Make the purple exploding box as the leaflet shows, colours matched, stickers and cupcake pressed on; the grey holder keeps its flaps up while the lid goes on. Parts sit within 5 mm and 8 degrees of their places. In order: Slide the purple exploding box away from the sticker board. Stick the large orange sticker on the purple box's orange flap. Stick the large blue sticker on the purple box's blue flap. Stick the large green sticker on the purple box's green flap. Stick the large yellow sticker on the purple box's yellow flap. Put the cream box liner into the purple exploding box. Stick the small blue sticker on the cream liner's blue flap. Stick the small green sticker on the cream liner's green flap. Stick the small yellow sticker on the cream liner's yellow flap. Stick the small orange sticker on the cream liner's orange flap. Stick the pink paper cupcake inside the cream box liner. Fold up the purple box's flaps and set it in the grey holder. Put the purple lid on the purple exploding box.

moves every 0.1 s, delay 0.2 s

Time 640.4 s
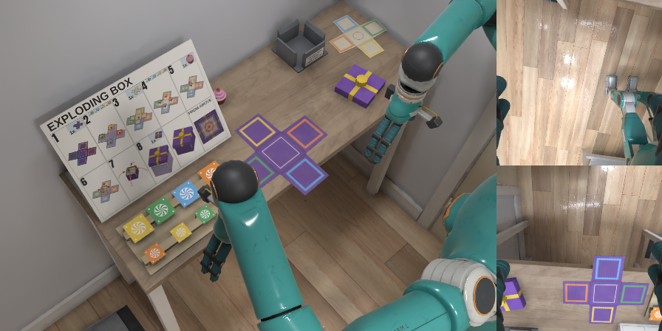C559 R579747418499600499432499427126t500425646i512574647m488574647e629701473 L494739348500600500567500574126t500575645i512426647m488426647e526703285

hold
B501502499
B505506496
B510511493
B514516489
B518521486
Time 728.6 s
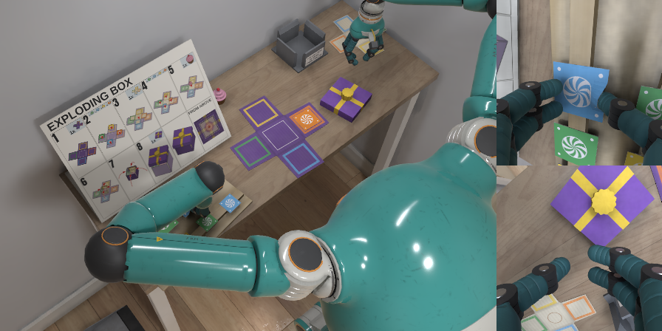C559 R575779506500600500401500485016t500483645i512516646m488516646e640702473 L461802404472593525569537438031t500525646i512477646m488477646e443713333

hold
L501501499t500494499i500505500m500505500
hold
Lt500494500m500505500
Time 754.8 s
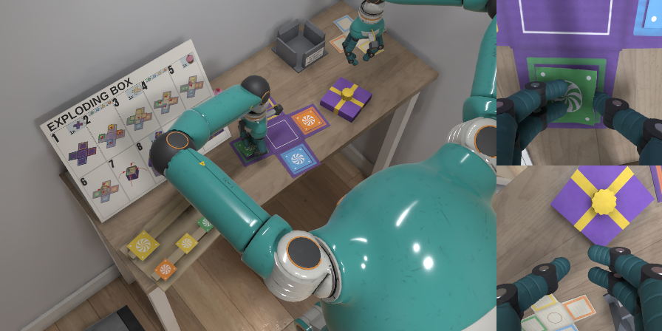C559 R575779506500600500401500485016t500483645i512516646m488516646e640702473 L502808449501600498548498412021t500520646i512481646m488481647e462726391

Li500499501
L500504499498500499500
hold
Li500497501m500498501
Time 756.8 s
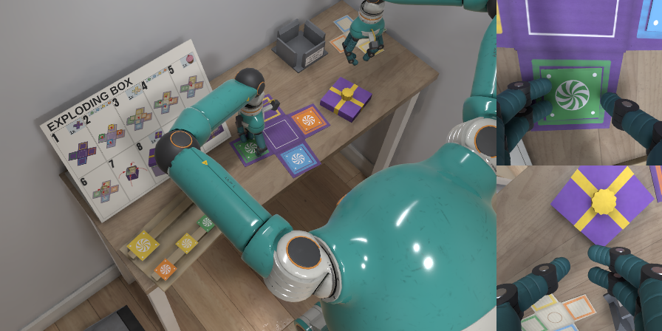C559 R575779506500600500401500485016t500483645i512516646m488516646e640702473 L502808451505600492549491413044t500529646i512467647m488468647e464728393

L501500497i500506500
L505498489i500505500
L513498475
L514501474i500499500m500499500
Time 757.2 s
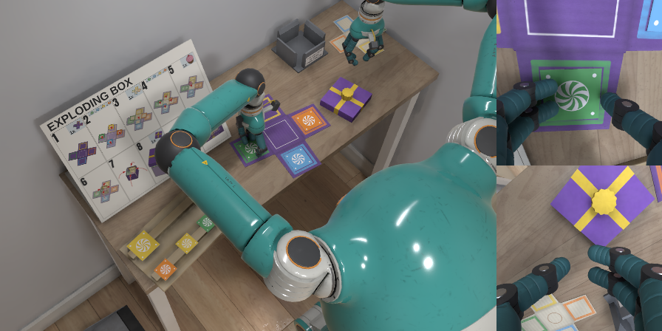C559 R575779506500600499401500485016t500483645i512516646m488516646e639702473 L502808450505599491549490413038t500529646i512473646m488473647e464728393

L507505486
L502506497e501499501
L500505499
L500503499499500500500i500498501
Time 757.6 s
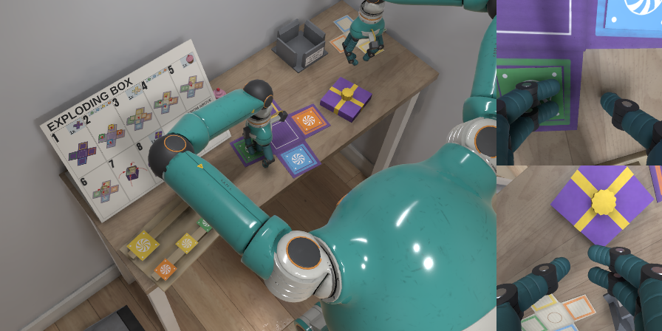C559 R575779506500600500401500485016t500483645i512516646m488516646e640702473 L507808442505600492549490413038t500529646i512475646m488473646e461727390

L500499499m500499501
L500491499i500497501
L500482500
L500482500i500499500
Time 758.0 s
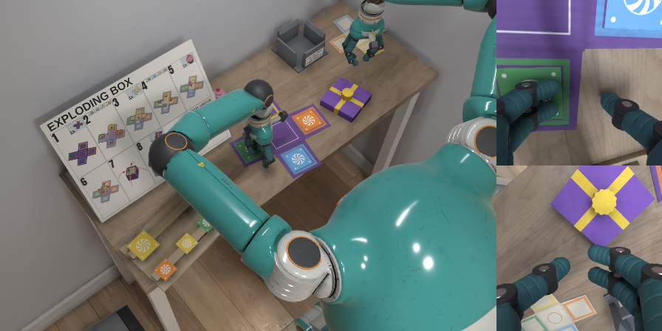C559 R575779506500600500401500485016t500483645i512516646m488516646e640702473 L507807442505599491549490414039t500529646i512473647m488472647e461726390

L500491500i500501500
Li500501500
hold
hold
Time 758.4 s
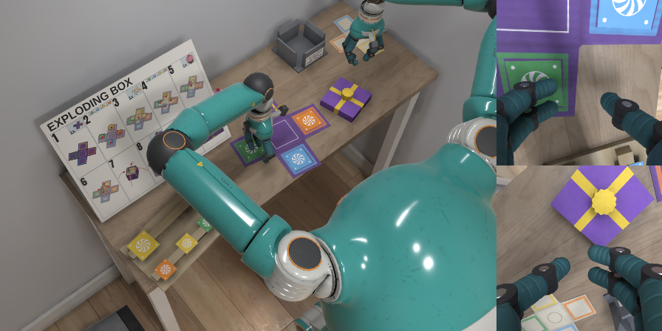C559 R575779506500600500401500485016t500483645i512516646m488516646e640702473 L507802442505599491549490414039t500529646i512473647m488472647e461723389

L487491486503497502500t500498499i500502499m500502499
L473484472507495504500t500491497i500507498m500507498
L465488465508494505500t500497500i500502500m500502500
L463496463506494504500t500491498i500507499m500507499e475489453
L463500463505495504500t500501501i500500501m500501501e478491450
